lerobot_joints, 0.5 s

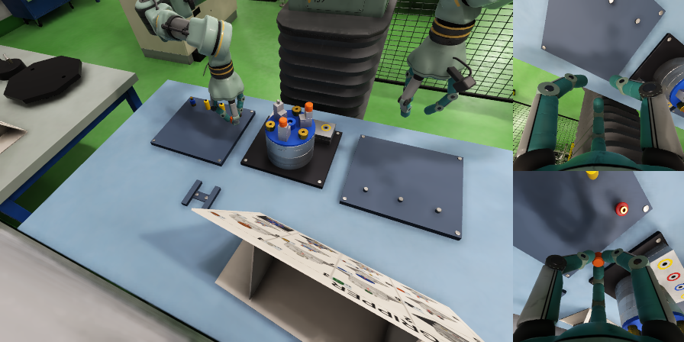R joints 76 43 -81 117 -137 115 109, 435 -189 61, 0 1 -100, -27 96 1, 13, tips 0 -15 146, 12 7 145, -13 8 145. L joints 94 57 -80 127 -123 123 -4, 387 259 178, 0 0 -100, 85 -53 0, 39, tips 0 28 147, 24 -14 147, -24 -14 147. Torso joints 386. Base. Camera 937 171 590, -52 -32 -79, -41 91 -10
{"right_j1.pos": 76.3, "right_j2.pos": 43.4, "right_j3.pos": -81.1, "right_j4.pos": 117.1, "right_j5.pos": -137.2, "right_j6.pos": 114.6, "right_j7.pos": 109.1, "right_grip.pos": 9, "right_thumb_x.pos": 0.0, "right_thumb_y.pos": -14.6, "right_thumb_z.pos": 145.5, "right_index_x.pos": 12.2, "right_index_y.pos": 7.0, "right_index_z.pos": 145.2, "right_middle_x.pos": -12.9, "right_middle_y.pos": 7.5, "right_middle_z.pos": 145.4, "left_j1.pos": 93.6, "left_j2.pos": 57.1, "left_j3.pos": -80.2, "left_j4.pos": 126.7, "left_j5.pos": -123.4, "left_j6.pos": 122.9, "left_j7.pos": -4.1, "left_grip.pos": 28, "left_thumb_x.pos": 0.0, "left_thumb_y.pos": 27.5, "left_thumb_z.pos": 147.0, "left_index_x.pos": 23.8, "left_index_y.pos": -13.6, "left_index_z.pos": 146.5, "left_middle_x.pos": -24.4, "left_middle_y.pos": -13.9, "left_middle_z.pos": 146.9, "t1.pos": 385.7, "forward.pos": 0.0, "left.pos": 0.0, "turn_left.pos": 0.0}

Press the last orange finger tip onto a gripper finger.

{"right_j1.pos": 87.0, "right_j2.pos": 26.0, "right_j3.pos": -75.8, "right_j4.pos": 112.4, "right_j5.pos": -133.8, "right_j6.pos": 128.8, "right_j7.pos": 126.5, "right_grip.pos": 0, "right_thumb_x.pos": 0.0, "right_thumb_y.pos": -1.1, "right_thumb_z.pos": 138.5, "right_index_x.pos": -4.7, "right_index_y.pos": -2.7, "right_index_z.pos": 134.7, "right_middle_x.pos": 3.2, "right_middle_y.pos": -2.5, "right_middle_z.pos": 135.4, "left_j1.pos": 93.6, "left_j2.pos": 57.2, "left_j3.pos": -80.1, "left_j4.pos": 126.8, "left_j5.pos": -123.4, "left_j6.pos": 122.9, "left_j7.pos": -4.0, "left_grip.pos": 28, "left_thumb_x.pos": 0.0, "left_thumb_y.pos": 27.5, "left_thumb_z.pos": 147.0, "left_index_x.pos": 23.6, "left_index_y.pos": -13.2, "left_index_z.pos": 146.3, "left_middle_x.pos": -24.2, "left_middle_y.pos": -13.9, "left_middle_z.pos": 146.9, "t1.pos": 385.7, "forward.pos": 0.0, "left.pos": 0.0, "turn_left.pos": 0.0}
